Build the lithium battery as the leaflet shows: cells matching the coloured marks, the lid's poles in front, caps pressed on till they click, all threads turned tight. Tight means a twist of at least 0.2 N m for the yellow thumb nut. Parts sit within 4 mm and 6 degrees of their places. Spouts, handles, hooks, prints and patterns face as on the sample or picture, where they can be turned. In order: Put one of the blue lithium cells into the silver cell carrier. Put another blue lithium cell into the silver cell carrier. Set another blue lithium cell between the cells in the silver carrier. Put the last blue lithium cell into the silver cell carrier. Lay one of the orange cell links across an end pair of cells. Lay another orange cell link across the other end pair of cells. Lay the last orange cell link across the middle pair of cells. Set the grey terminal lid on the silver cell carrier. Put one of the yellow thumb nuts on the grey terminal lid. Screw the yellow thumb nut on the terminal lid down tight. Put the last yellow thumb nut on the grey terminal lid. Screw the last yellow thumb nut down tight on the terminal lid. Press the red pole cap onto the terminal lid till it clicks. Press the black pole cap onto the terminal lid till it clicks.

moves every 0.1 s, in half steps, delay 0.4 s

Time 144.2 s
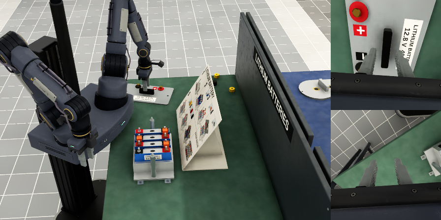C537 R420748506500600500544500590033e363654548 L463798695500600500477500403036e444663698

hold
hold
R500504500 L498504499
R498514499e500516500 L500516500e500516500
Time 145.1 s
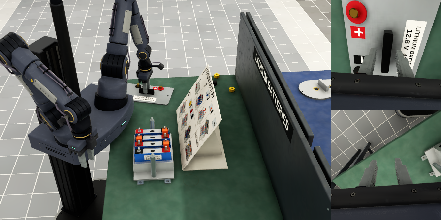C537 R420751506500600500544500590033e364658547 L463802696500600500477500403036e447667698

hold
hold
L500500500500500500464
hold
hold
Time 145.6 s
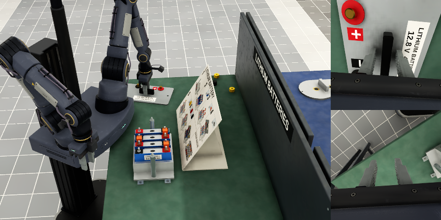C537 R420752506500600500544500590033e363659548 L463804695500600500477500403036e446669698

hold
hold
hold
hold
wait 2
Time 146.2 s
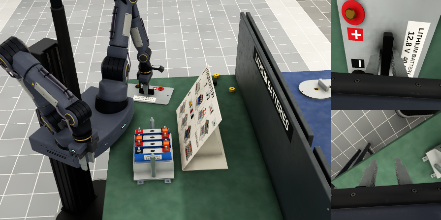C537 R420752506500600500544500590033e363659548 L463804695500600500477500403016e446669698

hold
R499496502 L500496500
R499486502e500486500 L500484500e500486500
R498476499e501472498 L499472502e500472500
R498474499e501470498 L497470500e500470500
R497486500e501484498 L498480499e498484499
Le498494499
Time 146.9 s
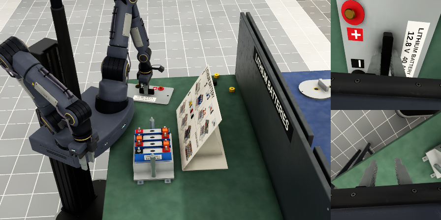C537 R420751507500600500544500590033e363659548 L464803695500600500477499403016e446668698

hold
hold
L498486499
L498472499
